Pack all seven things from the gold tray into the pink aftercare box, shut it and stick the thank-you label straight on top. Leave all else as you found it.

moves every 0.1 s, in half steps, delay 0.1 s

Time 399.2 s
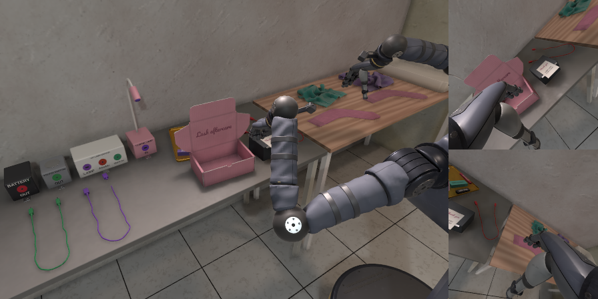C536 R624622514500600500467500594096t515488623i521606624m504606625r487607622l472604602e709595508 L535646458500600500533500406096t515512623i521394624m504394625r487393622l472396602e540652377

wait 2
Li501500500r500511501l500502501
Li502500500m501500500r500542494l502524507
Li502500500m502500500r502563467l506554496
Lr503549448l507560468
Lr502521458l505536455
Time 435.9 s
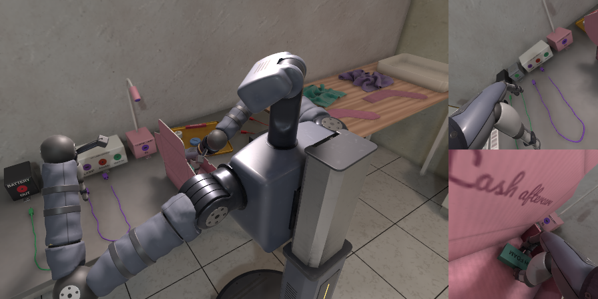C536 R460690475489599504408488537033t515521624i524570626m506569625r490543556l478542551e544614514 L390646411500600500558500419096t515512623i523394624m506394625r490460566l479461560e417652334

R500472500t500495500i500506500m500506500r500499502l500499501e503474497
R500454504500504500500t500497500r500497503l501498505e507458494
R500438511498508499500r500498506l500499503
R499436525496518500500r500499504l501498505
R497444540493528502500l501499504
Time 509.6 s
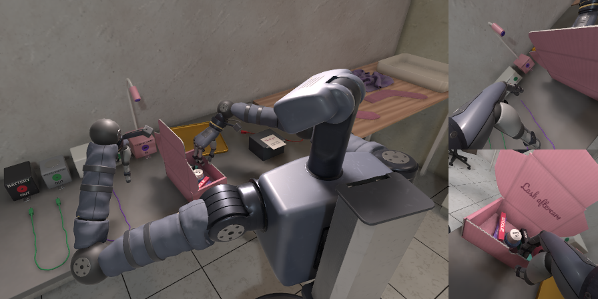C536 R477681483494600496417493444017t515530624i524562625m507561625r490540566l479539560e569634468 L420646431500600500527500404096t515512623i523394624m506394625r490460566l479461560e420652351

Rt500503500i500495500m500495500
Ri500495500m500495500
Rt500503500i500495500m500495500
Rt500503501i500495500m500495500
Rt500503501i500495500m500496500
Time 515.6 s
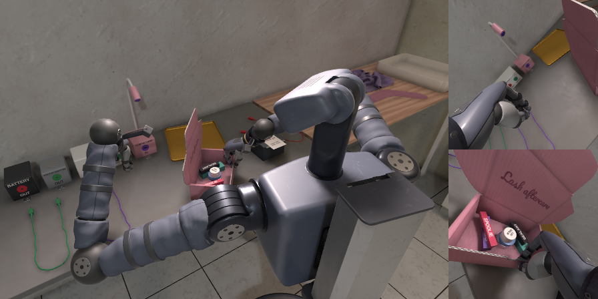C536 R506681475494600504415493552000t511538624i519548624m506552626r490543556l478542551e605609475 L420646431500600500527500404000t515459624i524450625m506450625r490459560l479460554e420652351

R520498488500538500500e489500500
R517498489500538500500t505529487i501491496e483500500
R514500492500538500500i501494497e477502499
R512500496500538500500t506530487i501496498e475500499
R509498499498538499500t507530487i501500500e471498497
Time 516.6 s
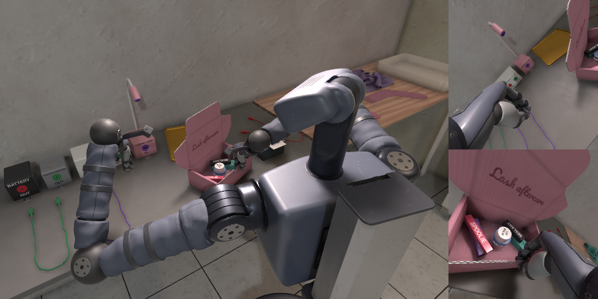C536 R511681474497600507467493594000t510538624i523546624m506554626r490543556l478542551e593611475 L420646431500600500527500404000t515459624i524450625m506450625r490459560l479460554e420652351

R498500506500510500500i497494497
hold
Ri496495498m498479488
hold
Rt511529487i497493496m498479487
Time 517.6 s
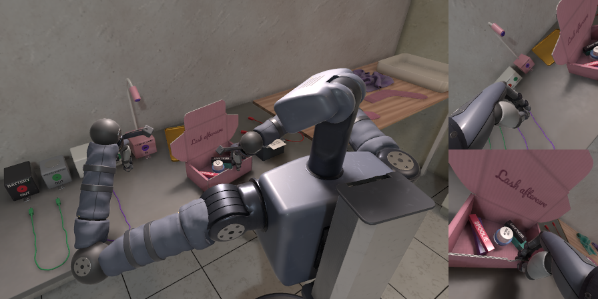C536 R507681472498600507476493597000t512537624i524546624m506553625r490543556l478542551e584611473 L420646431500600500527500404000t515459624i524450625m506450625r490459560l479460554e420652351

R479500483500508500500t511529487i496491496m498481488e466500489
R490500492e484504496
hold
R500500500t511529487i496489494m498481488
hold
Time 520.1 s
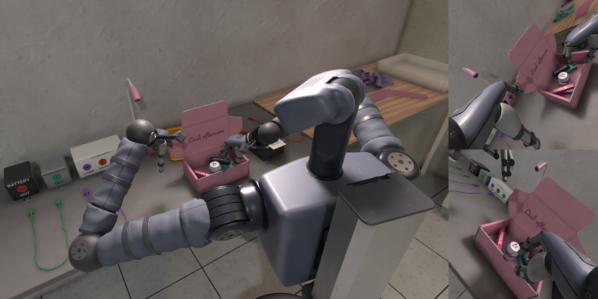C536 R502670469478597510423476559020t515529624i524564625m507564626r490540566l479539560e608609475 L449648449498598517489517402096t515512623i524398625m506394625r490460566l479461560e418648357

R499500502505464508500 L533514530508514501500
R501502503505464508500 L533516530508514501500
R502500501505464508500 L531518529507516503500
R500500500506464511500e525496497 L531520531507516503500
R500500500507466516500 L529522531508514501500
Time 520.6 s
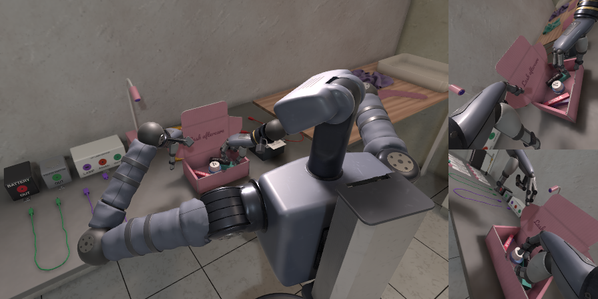C536 R502670469468595506410468528020t515529624i524564625m507564626r490540566l479539560e616610475 L458652457499597524474523406096t515512623i524398625m506394625r490460566l479461560e419654365

R500498500507470520500 L529522531506514500500
R500498500505474526500 L529524531506516502500
R500498500504478529500 L530522533507516503500
R500498500504484534500 L530522533508514501500
R499496497503490537500 L529520531508514501500
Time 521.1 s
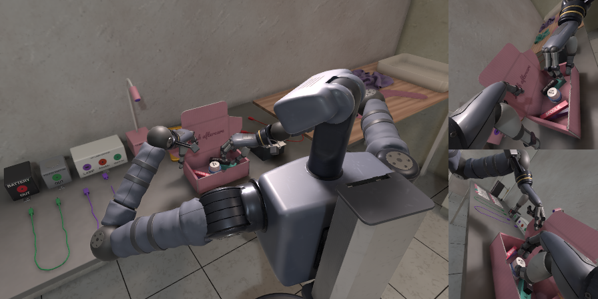C536 R501669469447585501415447504020t515529624i524564625m507564626r490540566l479539560e625624475 L466658466502595530461528412096t515512623i524398625m506394625r490460566l479461560e423662373

R498498499501494537500 L529522531507516503500
R498498499500496539500 L527522530506516502500
R498498499500498539500 L526520527506514500500
R498500499500498539500 L523516524506510500500
R498504499499498536500 L520514521506510502500
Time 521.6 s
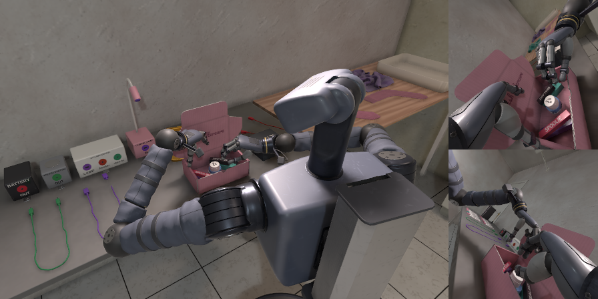C536 R500667468421562499438421499020t515529624i524564625m507564626r490540566l479539560e631657467 L473664474505594535449532420096t515512623i524398625m506394625r490460566l479461560e427667379

R498522499500498528500 L515510517504508501500
R498538499500500517500 L512510513502506501500
R498538499 L507506509502504501500
R500528500 L505504504
R498522499
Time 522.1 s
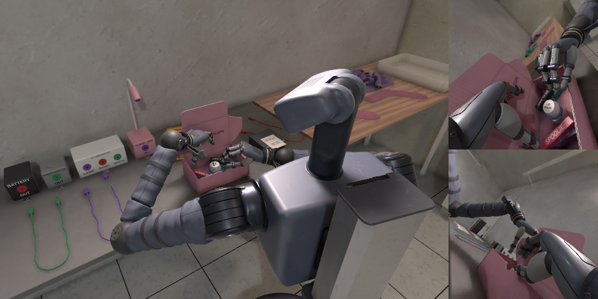C536 R499672468412547498453412499015t515534623i524564625m507564626r490540566l479539560e631671459 L477666478505593537444534424096t515512623i524398625m506394625r490460566l479461560e429669382

R496518500t500492501 L499502502501500498500
Rt501488502
Rt501485503
Rt501483503
Rt502481503
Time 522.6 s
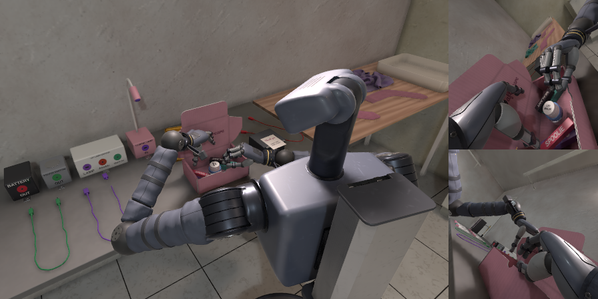C536 R500673468412547499453412498011t514538622i524564625m507564626r490540566l479539560e631671459 L477666478506592538444534424096t515512623i524398625m506394625r490460566l479461560e429669381

Rt502480503 L497502501
Rt502479503 L495502502
Rt502478503 L497502503
Rt503477503
Rt503477503
Rt503476503
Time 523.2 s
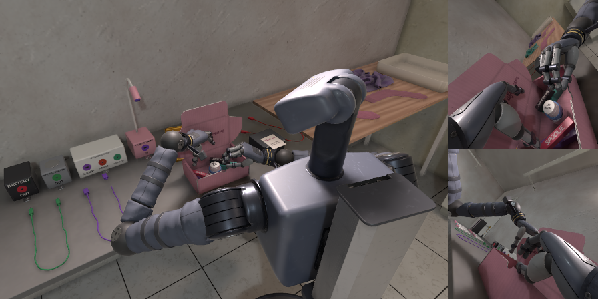C536 R499672468412547498453412498015t515534623i524564625m507564626r490540566l479539560e631670460 L477666478506592538444534424096t515512623i524398625m506394625r490460566l479461560e429669381

Rt503475503
hold
Rt503475502
hold
L499512502
Rt503475501 L499524502500502500500
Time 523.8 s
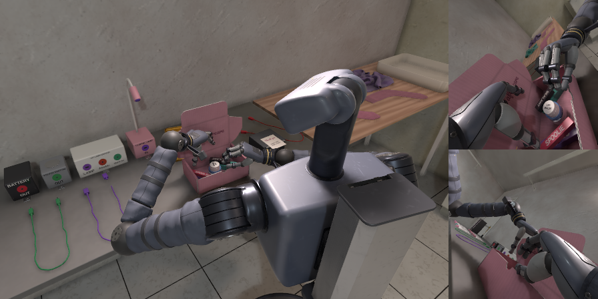C536 R499672468412547498453412498017t515532624i524564625m507564626r490540566l479539560e631670460 L477666478506592538444534424096t515512623i524398625m506394625r490460566l479461560e429670381

L499542502
Rt503475501 L499556504
L499558504
L499550502
L500534504
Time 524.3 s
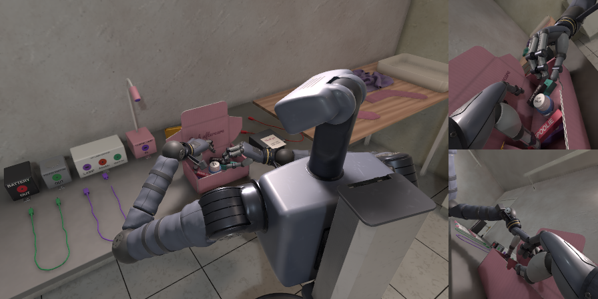C536 R499672468412547498453412498018t515531624i524564625m507564626r490540566l479539560e631670460 L477678478506592538444534425096t515512623i524398625m506394625r490460566l479461560e431674376

L501516509
L501504513
L503500514
Rt503476501 L503492510
L499480502
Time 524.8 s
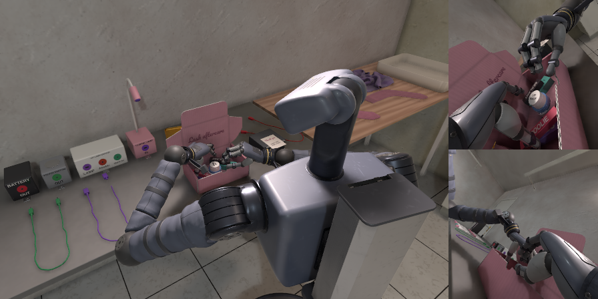C536 R499672468412547498453412498018t516531624i524564625m507564626r490540566l479539560e631670460 L478681480506592538444534425096t515512623i524398625m506394625r490460566l479461560e432675378

L497460497
Rt502476502 L496442499
Rt502477502 L497444501
L499458502
L499478502
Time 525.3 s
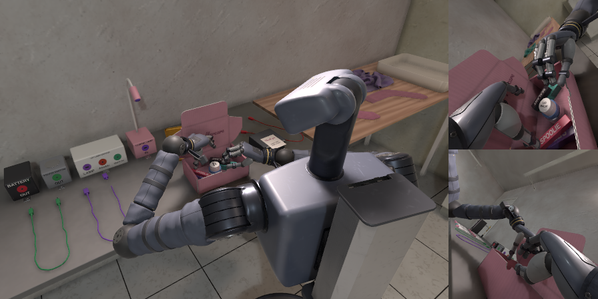C536 R499672468412547498453412498018t516531624i524564625m507564626r490540566l479539560e631670460 L477669480506592538444534425096t515512623i524398625m506394625r490460566l479461560e429670382

Rt502478501
L499500504
Rt502479502
hold
hold
Rt501479502
hold
hold
Rt501480502
hold
hold
hold
Rt501480502
hold
hold
Rt501481502
hold
hold
hold
Rt500481502
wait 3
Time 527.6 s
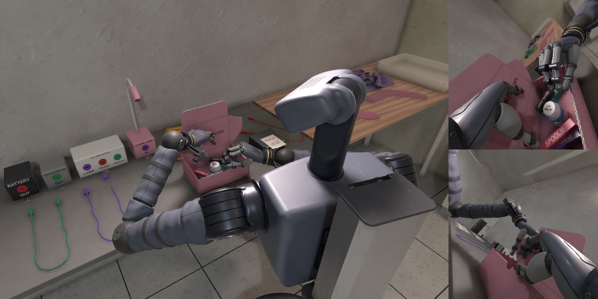C536 R499672468412547498453412498016t516534623i524564625m507564626r490540566l479539560e631670460 L478667480506592538444534425096t515512623i524398625m506394625r490460566l479461560e429670383

hold
hold
hold
hold
hold
hold
hold
Rt501482502
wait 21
Rt501482502
hold
hold
hold
hold
hold
hold
hold
hold
hold
hold
hold
Rt500482502
hold
Rt501482503
hold
hold
hold
Rt501482502
hold
Rt501481502
hold
hold
Rt501480502 L496502500t500492501i500502500m500505500
L490498494501500496500t500491501i500503500
Rt500479502 L482494486505502493500t500492501m500506500e494504470
L474492479507502492500t500494500m500506500
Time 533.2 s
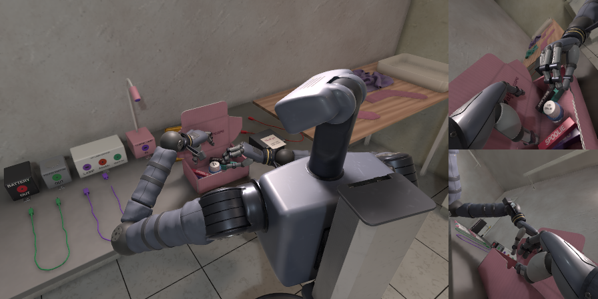C536 R499672468412547498453412498016t516533623i524564625m507564626r490540566l479539560e631670460 L476666478509592539444537426087t515503624i523404627m506399625r490460566l479461560e429670379

L464488471511502489500t500495500m500506500
Rt500479502 L458484464512502485500t500495500i500496498m500506500
Rt500478502 L452482458514502482500t500494500i500491498m501505500
L450480457514502482500t500494500m501505500
L450480457515502482500t500495500m500505500e510510429
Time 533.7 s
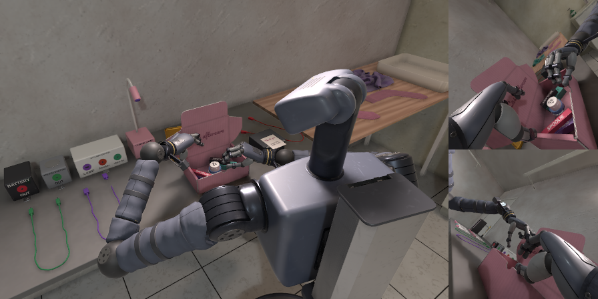C536 R499672468412547498453412498016t515533623i524564625m507564626r490540566l479539560e631670460 L465661468521584550449553432076t515494624i523400626m507408625r490460566l479461560e426668360

L449482459515502482500t500495500m500505500e522528442
Rt501478501 L447488465514502482500t500495500m500505500
L444492474514502482500t500496500m500505500
Rt501477502 L440500488515502482500t500496500m500505500
L440506500515504482500m500505500
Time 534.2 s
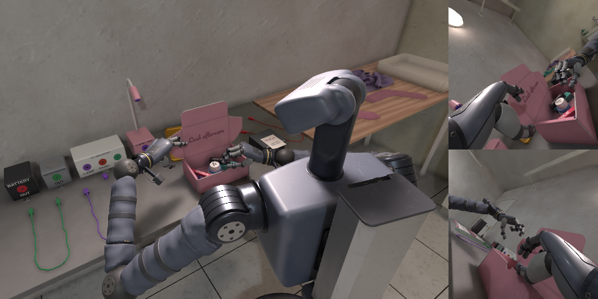C536 R499672468412547498453412498016t515533623i524564625m507564626r490540566l479539560e631670460 L451657459535571561458570442066t515488624i523398625m506416625r490460566l479461560e434678350

L437512514513504484500t500497500m500505500
L437516525513502484500t500497500m500505500
Rt502479502 L441516537510500487500m500505500
L448514546508500490500t500498500m500505500
L456510554t500498500m500505500
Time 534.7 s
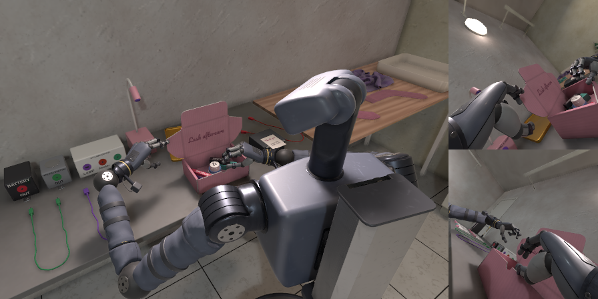C536 R499672468412547498453412498017t515532623i524564625m507564626r490540566l479539560e631670460 L436659466545558568467581452058t515484624i523398625m506424625r490460566l479461560e437683361

L466508560501500498500t500498500m500505500
L483504560t500498500m500505500
Rt502480502 L502504556t500498500m500505500
L519504544t500498500m500505500
L533502532t500502500m500505500e506502513
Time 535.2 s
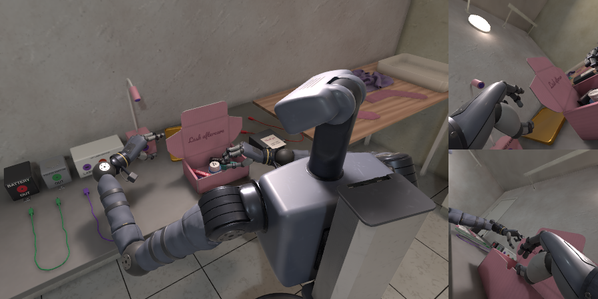C536 R499672468412547498453412498017t516532623i524564625m507564626r490540566l479539560e631670460 L434660480546558568468582452051t515481624i523398625m506432625r490460566l479461560e436681375

L536502525m500505500e505504504
L531502519m500505500
Rt502480502 L522502515m500505500
L513502510t500501500m500505500
L506502507m500505500
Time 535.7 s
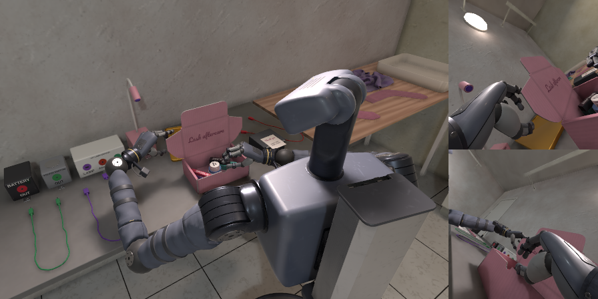C536 R499672468412547498453412498017t516533623i524564625m507564626r490540566l479539560e631670460 L441660485546558568468582452050t515484624i523398625m506440625r490460566l479461560e437682376

Lm500505500
Lm500505500
Lm500505500
Lm500503500
Rt502481502 Lt500495500i500501500m500501499r500500499l500500499
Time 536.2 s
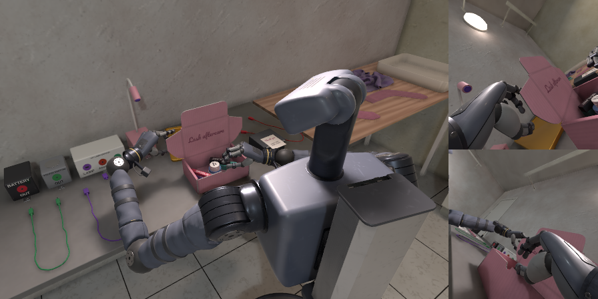C536 R499672468412547498453412498017t516533623i524564625m507564626r490540566l479539560e631670460 L441660485546558568468582452047t515484624i523398625m506448625r490460566l479461560e438683376

Li500502501r500500498l500500497
Lt501489499i500504501m500503498r500500497
L502502494t501481496i500508501m499508496r500500497l500500497
L508502484t500497500i501500499m500501501r500500502l500500502
L516502470500498500500t499501501i501499498
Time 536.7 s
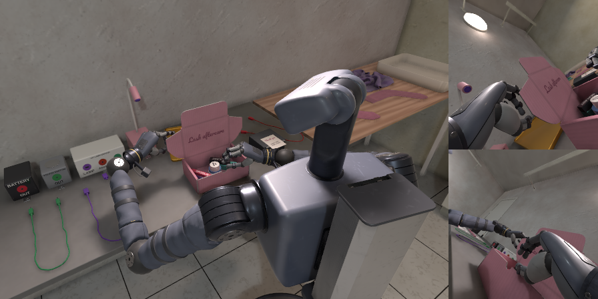C536 R499672468412547498453412498016t516533623i524564625m507564626r490540566l479539560e631670460 L442660483546558568468582452024t516468622i523406627m506453623r491460563l479461557e438683374

L523504457500496500500t499503502i500499499
L530506451500494500500i500503500
L536508452500494500500t500497500i500504500
L545508462500492500500t501496500
Rt501481502 L554506476498490499500i500503499
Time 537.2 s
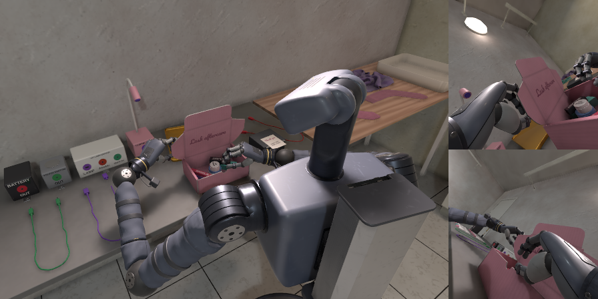C536 R499672468412547498453412498017t517533623i524564625m507564626r490540566l479539560e631670460 L451661471541557571471582451026t513470624i523408626m506449625r490460566l479461559e442687359

Rt501482502 L560504495498490499500t502497500i500504500
R496524505497500501500 L563500514500490500500t502496500i502505500e501498486
Rt501482502 L563500531500492500500t502496500i503500500
L563502537497492501500t503496500
Rt501483502 L551506511497494503500t503496500
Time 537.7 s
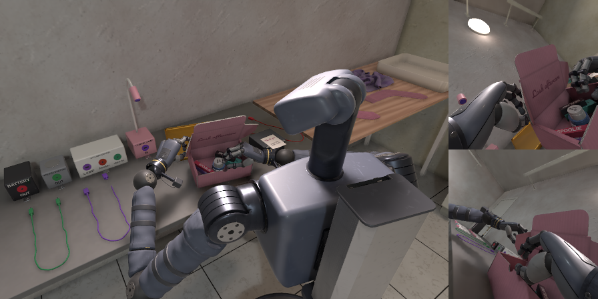C536 R500672468412547498453412498018t515532623i524564625m507564626r490540566l479539560e631670460 L463659474533556576478583448021t512465624i519410624m506449625r490460566l479461559e442688355

Rt502484502 L538508468497496503500t503496500
L522510449t503497500i504504501
R494516504t497487502 L514512458495500502500t503497500i503505501
Rt497497501 L505506481
Rt496500500 L503504493t502493497i501508501m499504498
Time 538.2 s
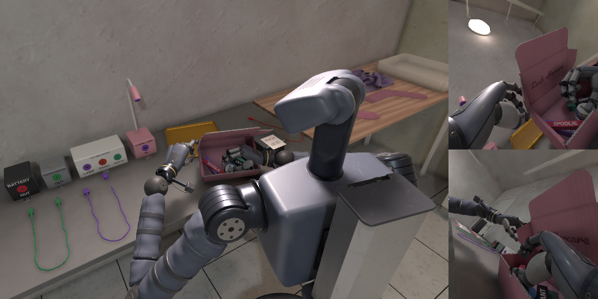C536 R499674468412547498453412499028t519521625i524564625m507564626r490540566l479539560e631671459 L468660465531557576480582447018t514461624i522406624m506449625r490460566l479461559e444687345

Rt496502500 Lt503483493i501514501m499509495r500500497l500500498
Rt496503500 Lt504475488i500519501m499513493
Rt496503500 Lt503478489r500500497l501500497
Rt497503500 Lt501485492i501511499r500500497
Lt500495498i501508499m500503498l501499498
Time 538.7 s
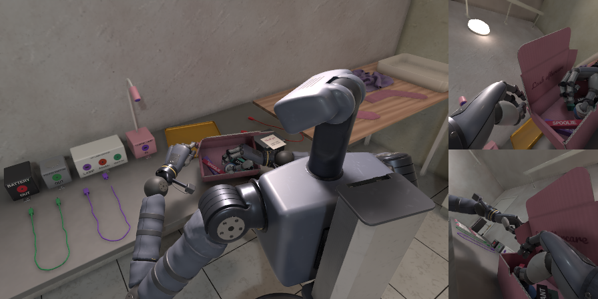C536 R499675468412548499452412499023t514527625i524564625m507564626r490540566l479539560e631671459 L468660464531557576479582447000t518439614i521421626m505461619r491460562l479461556e444687345

Rt499502500 Lt499498500i501507499r500500497l500500498
Lt499498500i501506499r500500497l500500498
Rt501501499 Lt499497499i501506499l500500498
Lt499496499i501506499r499499498l500499498
Rt502501500 Ll500499498
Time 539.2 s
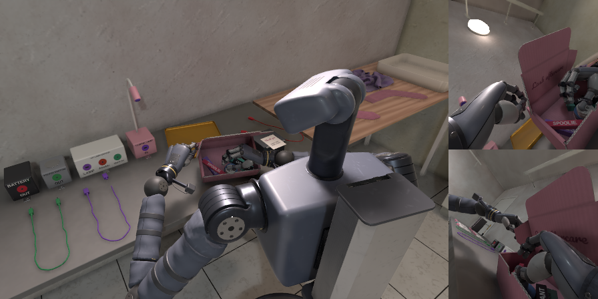C536 R499675468412548499452412499020t514529624i524564625m507564626r490540566l479539560e631671459 L468660464531557576479582447000t519437614i522426625m505460619r490460558l479460553e444687345

Lt498503502i501500500m500498501r500499497l500499498
Lt497510506i501496501m501495504l500499498
Lt496517508i501492501m501492505r500499498l500499498
Lr499498500l500499500
Lr499499502l500501502
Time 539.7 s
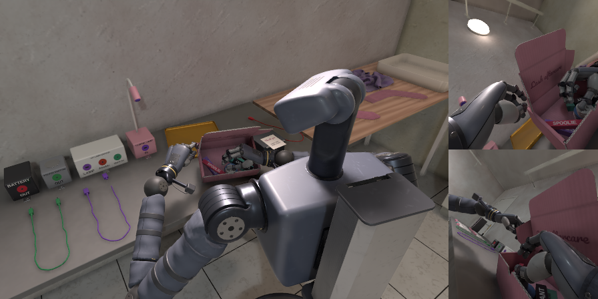C536 R499675468412548499452412498020t515530625i524564625m507564626r490540566l479539560e631671459 L468660464531557576479582447000t518447621i522419625m506455623r490458555l478458550e444687345

Lt497506502r500500504l501501503
Ll501501503
Lr500500502
Lr500500501
Lr500500501l500501501
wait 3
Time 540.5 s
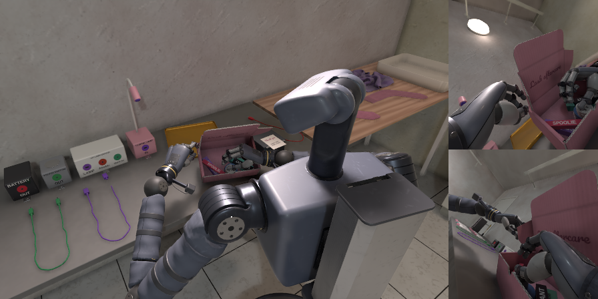C536 R499675468412548499452412498020t515530625i524564625m507564626r490540566l479539560e631671459 L468660464531557576479582446000t518450622i522419625m506454623r490458560l478460555e444687345

hold
Lt498505502m500496501
hold
hold
Lt498503501
Lm501498502
hold
hold
Lm500498501
hold
hold
hold
hold
hold
Lt497502501
hold
hold
hold
Lt498503501
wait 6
L500502504
R497502501495498502500 L500502506497500501500
R496502505493500502500 L498502510494500500500
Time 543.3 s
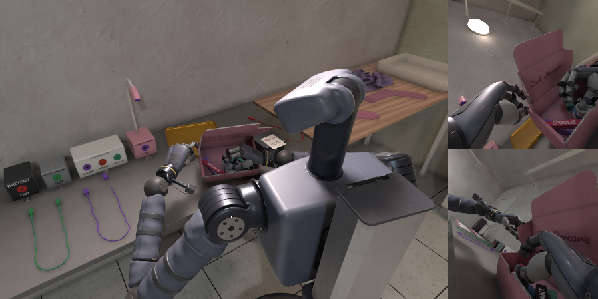C536 R499675468412548498452412499020t515530625i524564625m507564626r490540566l479539560e631670460 L468660464531557576479582446000t518451622i522418625m506454623r490458560l478460555e444686345

R495502507491500501500 L497502514490500498500
R495502507487500501500 L497502518487502499500
R496500509485500501500 L496502520487502499500
R496502511483500500500 L498502523486500497500
R495502513483500500500 L498502523484500496500
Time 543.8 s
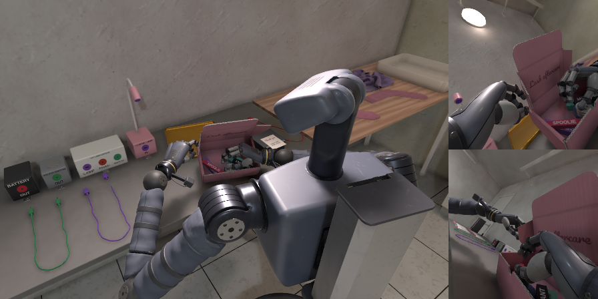C536 R499674470413549494450413507020t515530625i524564625m507564626r490540566l479539560e630668461 L468660468532564570480577439000t518451622i522417625m506454623r490458560l478460555e439683351

R495502513481500499500 L497502525482500497500
R494502515481500499500 L494502526482500497500
R494502515479500498500 L494504526482500497500m500498501
R496504516479500498500 L494504526482500497500
R497504514479500498500 L495504524480500496500
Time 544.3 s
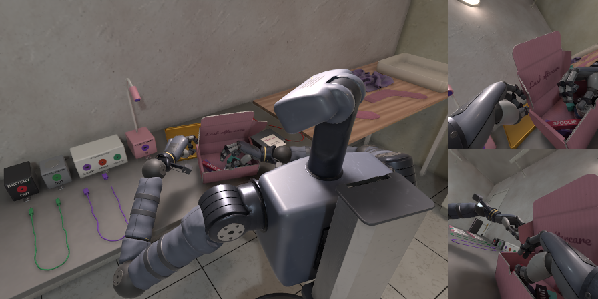C536 R498675474415551486447417521020t515530625i524564625m507564626r490540566l479539560e629665464 L467661474534573559483567427000t518451623i522418625m506454623r490458560l478460555e433679360

R497504514481500499500 L497504525482502497500
R497504514481500499500 L497506525482502497500
R497504514483500500500 L496506522484500498500
R498504512485500501500 L497506518486500497500
R498504510485500501500 L498504516486500497500
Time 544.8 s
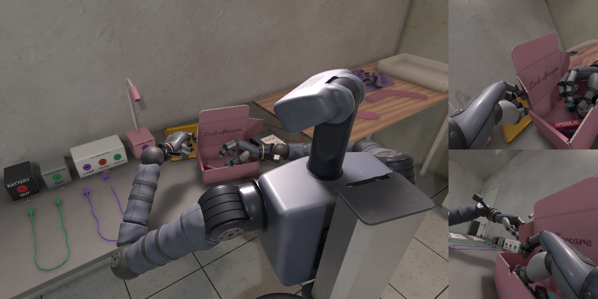C536 R497675477417550477445424533020t515530625i524564625m507564626r490540566l479539560e627661466 L465663480536581546485554417000t518451623i522419625m506454623r490458560l478460555e431675370

R497504507487500499500 L499504514488500498500
R497504507491502501500 L499504513492500499500
R499504508493500502500 L501504509494500500500t497502501
L499504508
R499504504497500503500 L500504506
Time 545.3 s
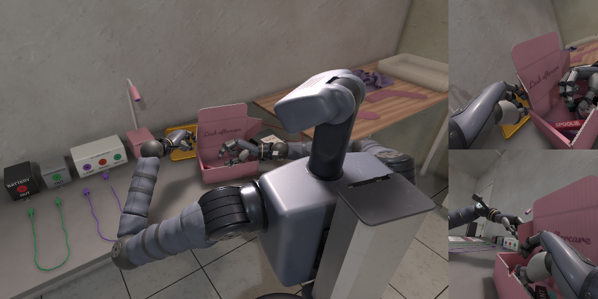C536 R497676479418550473443428540020t515530625i524564625m507564626r490540566l479539560e626659467 L465664482538584539486547413000t518451623i523419625m506454623r490458560l478460555e430674374

Lt498502500
R499504502499498504500
Lt498503500
Lt498503501
hold
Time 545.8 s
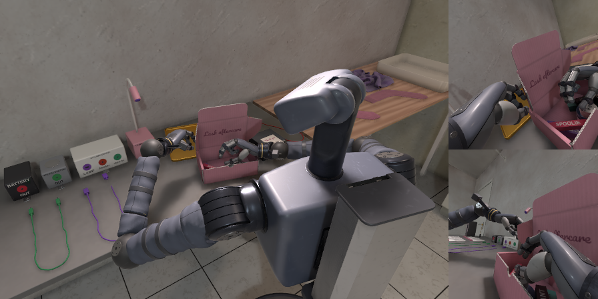C536 R497676479418550474443429541020t515530625i524564625m507564626r490540566l479539560e626659467 L465664483538584539486547413000t518451622i523419625m506454624r490458560l478460555e430674374

hold
hold
hold
hold
hold
hold
hold
hold
hold
hold
hold
hold
hold
hold
hold
hold
hold
hold
hold
hold
hold
hold
hold
hold
hold
hold
hold
hold
hold
hold
hold
hold
Lt498502501
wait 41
R499496502 L497500492
R500488500500498504500 L492500482t497507501i501501500m501494501r500500501l501500501
R506472496503500503500 L485500466499504502500t497518502i501504500m501485502r500501503l500500502
R514460491508502501500 L485498451496506505500t498523502i501507500m501474503r500502504l500500503
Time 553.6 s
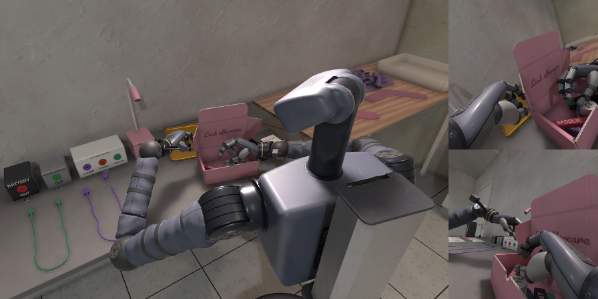C536 R497673479417550474444428541020t515530625i524564625m507564626r490540566l479539560e627658467 L463665479538584539485547413007t517456623i523420625m506449624r490459561l479460556e429673370

R531464486516506498500 L500496444494512510500t498525501i500506500m500479501l500500503
R544474481521508495500 L518498447493520517500i500505500m500487500r500500502
R549484478524510494500 L531500458492524521500i500504500r500500502
R547490478524510494500 L540504468489524522500m500498500l500500501
R547494479524510494500 L543506482489524522500r500500501
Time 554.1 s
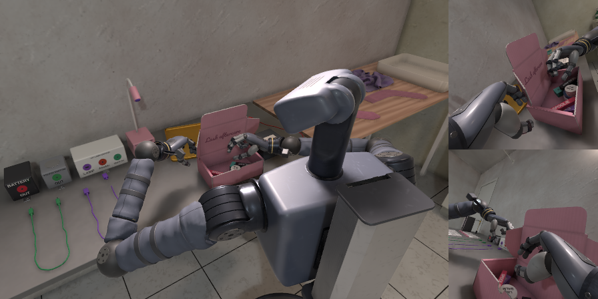C536 R508667475418557490443424531020t515530625i524564625m507564626r490540566l479539560e639659462 L467665466530591527464537414039t515480624i523427625m507426625r490460566l478460559e425666365

R547494479524510492500 L545508496492524521500
R547492478524510492500 L547512512492524521500i501499500l501501500
R547492478524510494500 L550514521490524520500
R545494479524510494500 L550512526490522520500i501498500
R540496481521508495500 L546512524492520521500i501497500
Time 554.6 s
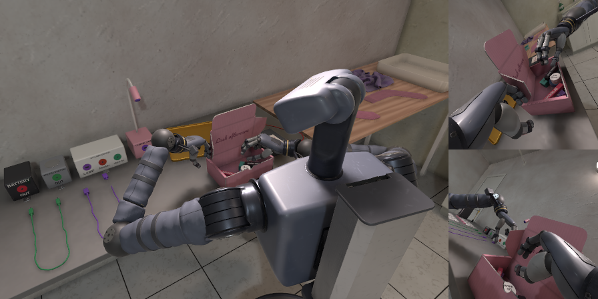C536 R520665470422561512441421519020t515530625i524564625m507564626r490540566l479539560e651662453 L479668468516598514441521422039t515481624i524429625m507426625r490460566l479461559e427666382

R528496487514506497500 L536510518494516515500
R519500495509504499500 L531512514496512509500i500499500m501494500
R511500500 L519506512497506507500i499500500m501493500
hold
Lm500496501
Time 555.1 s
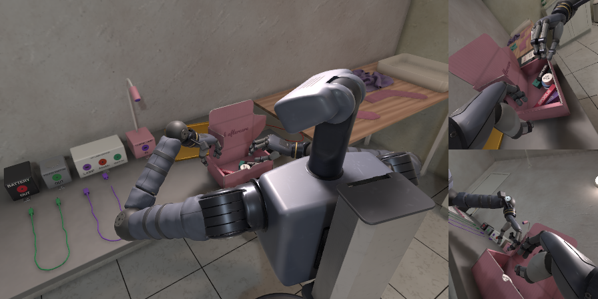C536 R525665468423561519441421515020t515530625i524564625m507564626r490540566l479539560e655663449 L485669471509599510433513427040t515481624i524426625m507425625r490460566l479461559e429665391

R499500497501500498500
hold
Lm500499500
hold
Lm500500499
